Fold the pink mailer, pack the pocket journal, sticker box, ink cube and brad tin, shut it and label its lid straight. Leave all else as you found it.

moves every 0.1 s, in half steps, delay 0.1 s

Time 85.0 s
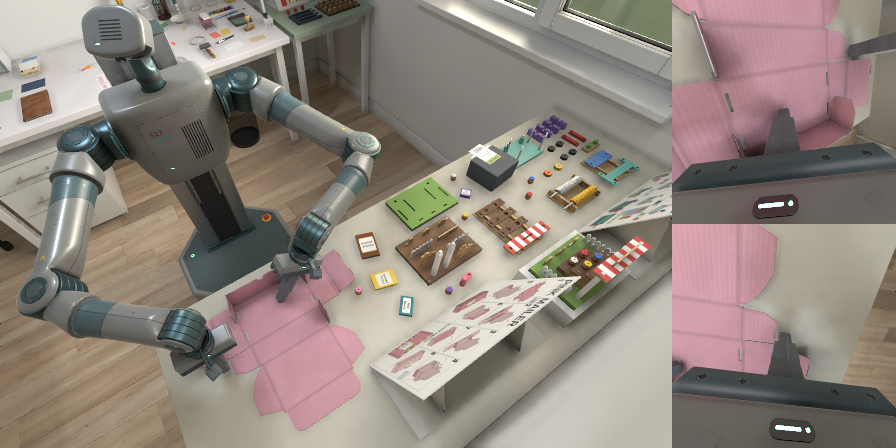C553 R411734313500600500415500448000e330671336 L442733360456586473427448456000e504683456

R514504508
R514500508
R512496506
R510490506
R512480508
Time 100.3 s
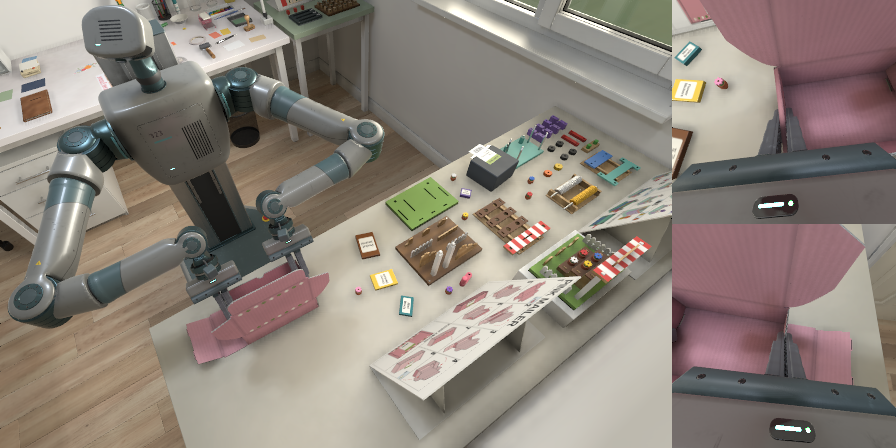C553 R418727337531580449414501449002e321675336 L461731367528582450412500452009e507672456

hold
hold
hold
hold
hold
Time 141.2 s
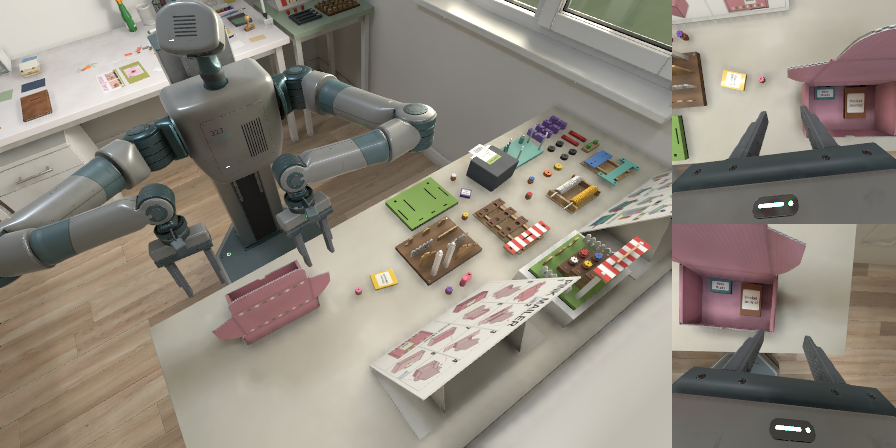C553 R403701357511597477410500456073e313641344 L475701377516596478419500441061e536642432

R642500566500508498504e695472460 L620500618502478500500
R644500562500508498500e695474476 L626500614502478500500
R646498555500506498503e688480490 L628500610502480500497
R646498553500506498500e682484502 L629500606502480500500
R646498551500506498500 L631500604502478500500
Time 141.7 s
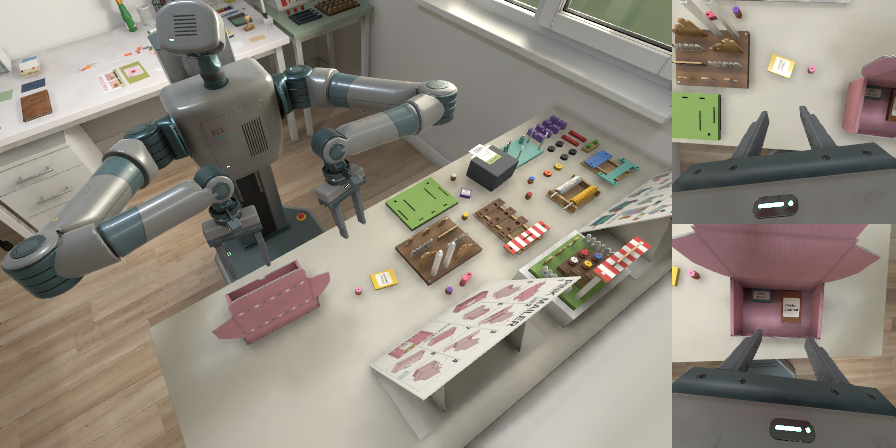C553 R431701368509597477408500461080e351635336 L499701399518596481429500430058e554643458

R646498551500506498500 L631498602502478500500
R646500551500506498504 L631498602500478500500
R646500549500506498500 L629498602500478498500
R647500541500508498500 L629498602500478498497e517514670
R649498531 L629498600502478498500e507512662
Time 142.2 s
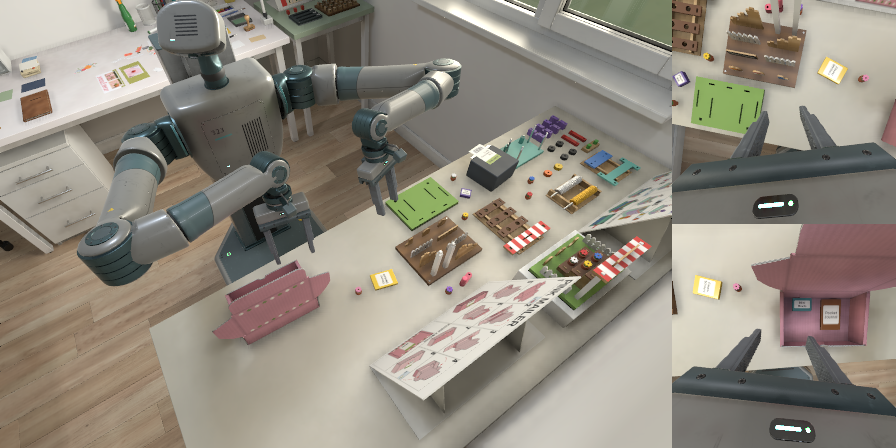C553 R459701378508597476406500465084e385633340 L525701419520597484439499421058e564647491

R651498519500506498504 L631498596502480498500e499514660
R650498509498506498500 L635498592502480500500e489514644
R650498503498506498500 L637498588500478500500
R652498501498506498500 L639496586500478498500
R650504499500506498504 L641496584500478498497
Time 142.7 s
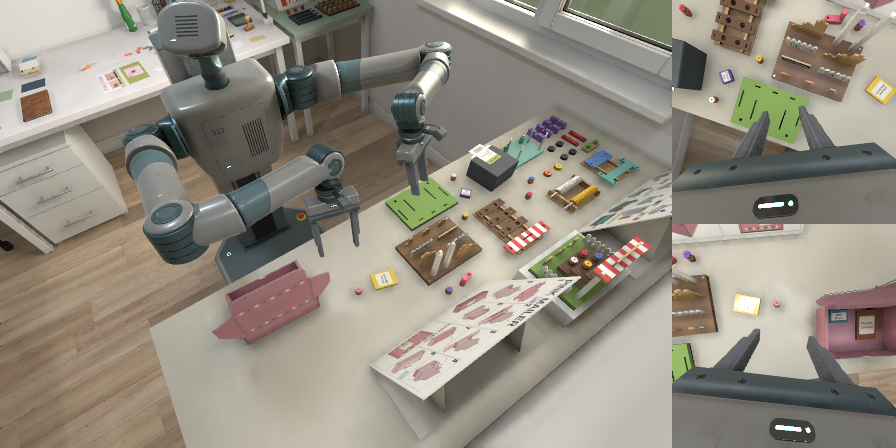C553 R489702381507597476405499470088e410634351 L551702436522597487451499413055e564649522

R648514499500506496500 L641496582500478498500
R624542492 L641502582500478498500
R589580481498504496500 L641512580500480498500
R549592476 L624540566500482498500
R521570479 L597580541
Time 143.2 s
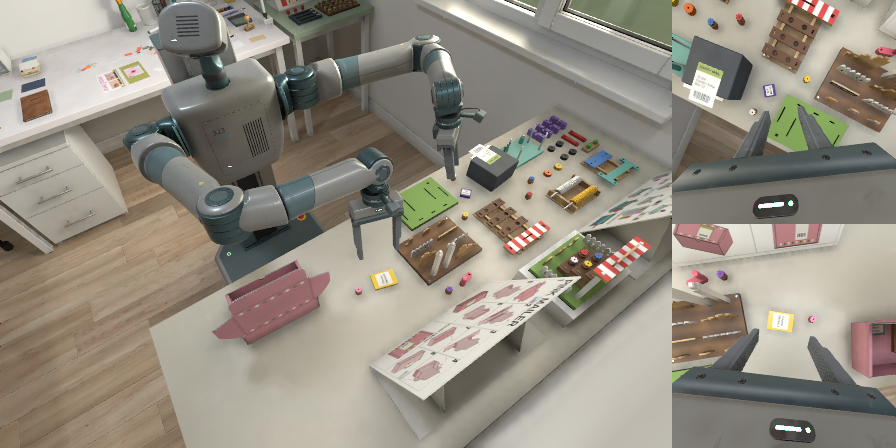C553 R514709380506597476404499474092e430639365 L579703452523597490464499407052e559653541

L565592520
L534570507
hold
L502512500
hold
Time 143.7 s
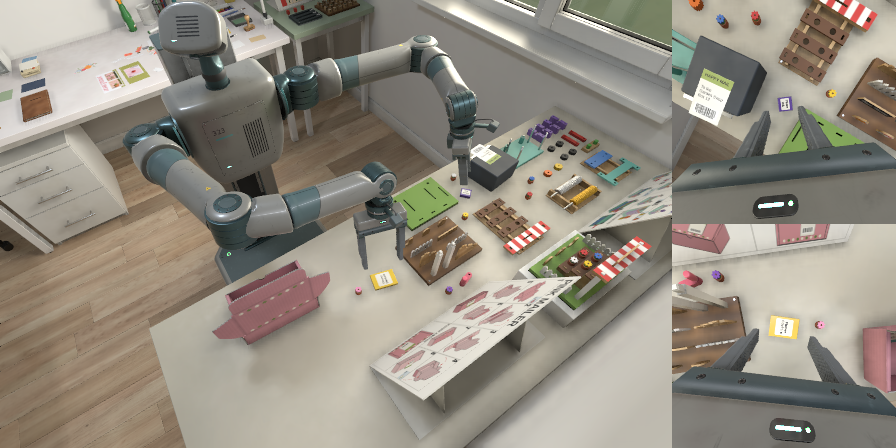C553 R516716378507597475403500474092e431645366 L590716456524597491467500405052e557656545

hold
hold
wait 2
R496498500 L494496498
hold
L494496498
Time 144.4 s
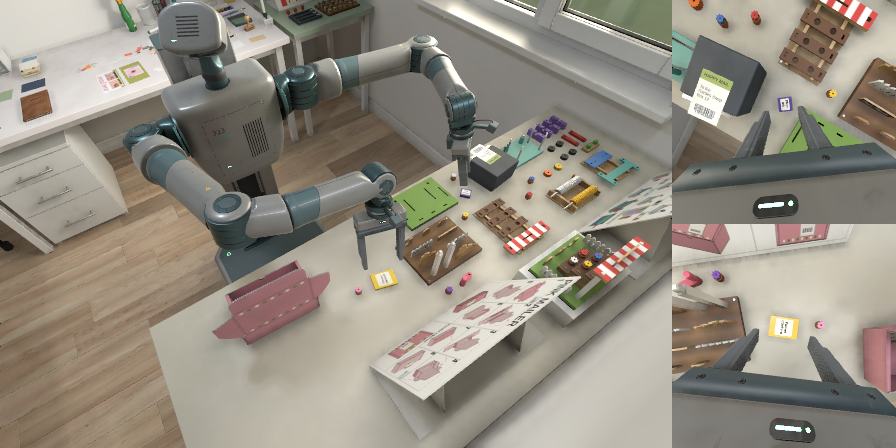C553 R516716378507597475403500474092e431645365 L590716455524597491467500405052e557656545

R496498500
L496496500
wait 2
R500526494 L502526496502502500500e504500492
R504554488 L510554494502504500500e506502488
R505580482 L516580492
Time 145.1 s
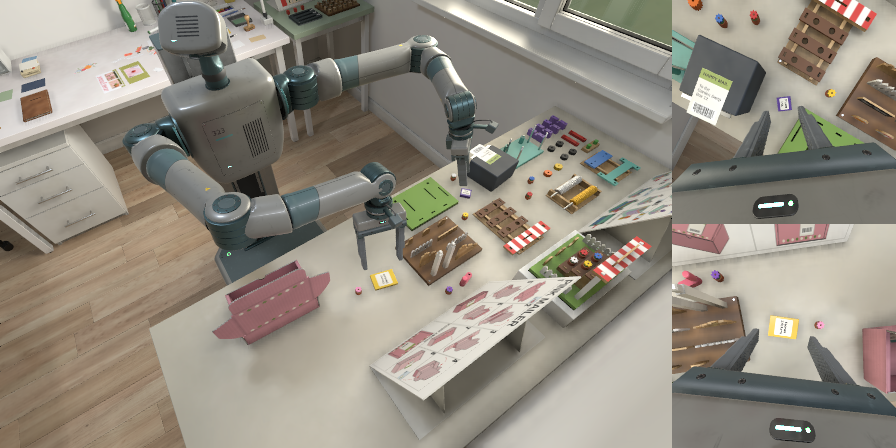C553 R516717378507597475403500474092e431646365 L589717455524597491467500406052e558656544

R505588480 L520588491
R503572484 L516572493
R500550488 L510552496
R500526494 L504526498
R498512498
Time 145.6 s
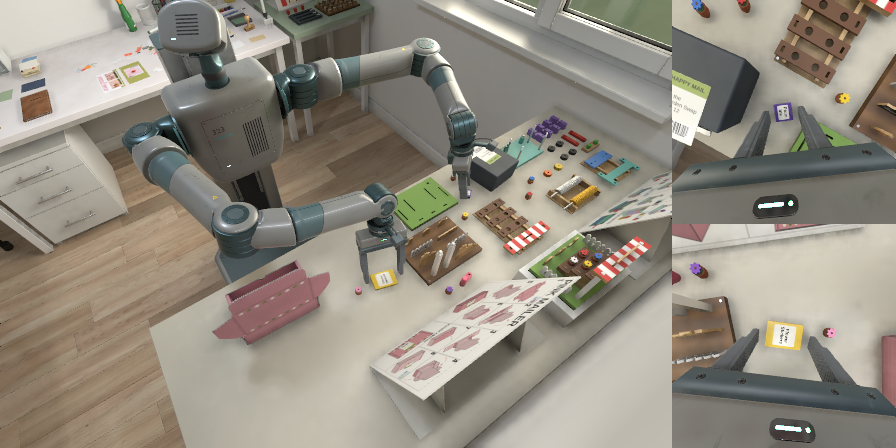C553 R517731375507597475403500474092e432654365 L593731453524597492466501406052e559657542

hold
hold
hold
R498498500500500500466 L498498502500502500470
hold
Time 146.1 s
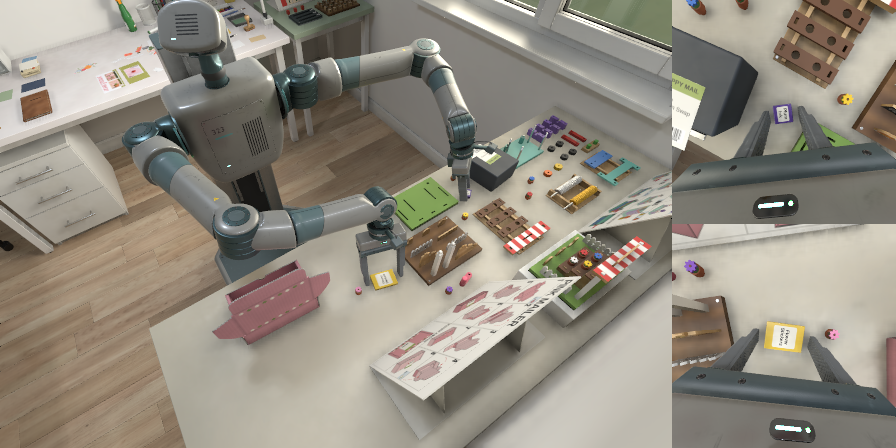C553 R517733374507597475403500474092e432655365 L593733453524597492466500406052e559658542

hold
hold
hold
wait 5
R492450512 L486450504
R487402522 L476402505
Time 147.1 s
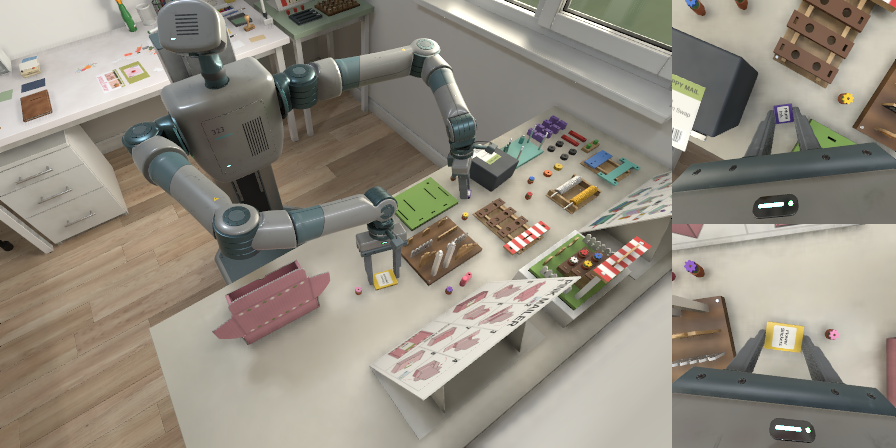C553 R517733374507597475403500474067e432655365 L593733454524597491465500406033e559658542

R479358527500498500500 L468360499500502498500
R465346527500496500500 L462346489500504500500
R439362528500492500500 L449360464500512500500
R411388531500488502500 L432382438500518500500e518474441
R381428538500484502500 L411418413502526500500e525478419
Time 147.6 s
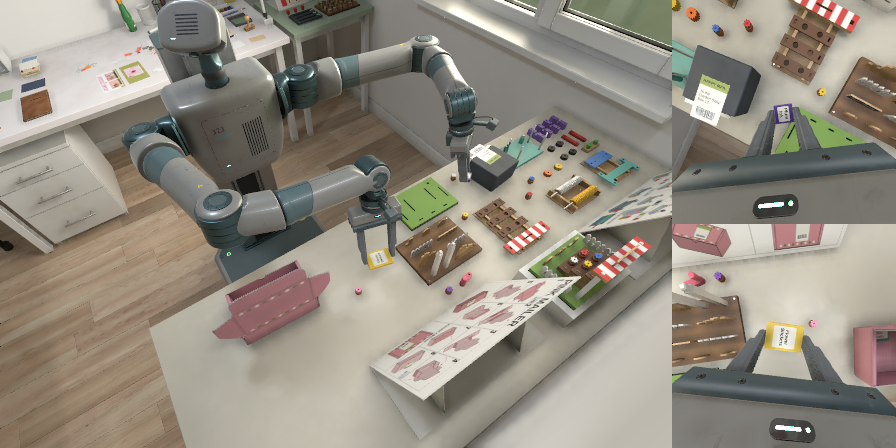C553 R511708379508596475404501471067e429641363 L587708451524597490462500408033e558654542

R359460542502482502500 L397450397502530500500e525476409
R345482537502482502500 L388472387502534500500e525480395
R337492525502482502500 L384484384500534500500e523486389
R338492497502484502500 L382486384500534500500e518484381
R341490469502486502500 L382488384500534502500
